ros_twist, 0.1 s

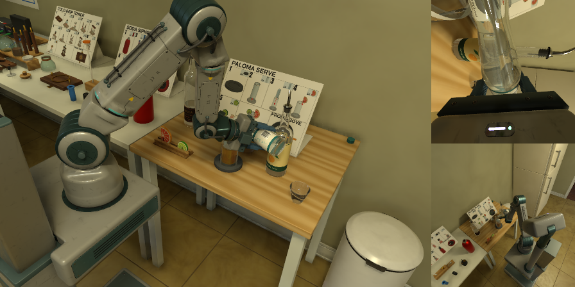R 534 -261 187, 72 -61 -34, 30 -17 94, 61. Base. Camera -302 -602 774, 69 44 -57, 57 -82 4

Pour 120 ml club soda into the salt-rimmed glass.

twist: {linear: {x: 0.000, y: 0.000, z: 0.004}, angular: {x: -0.08, y: 0.06, z: 0.00}}
gripper: {position: 0.046}
cmd_vel: {linear: {x: 0.000, y: 0.000}, angular: {z: 0.00}}
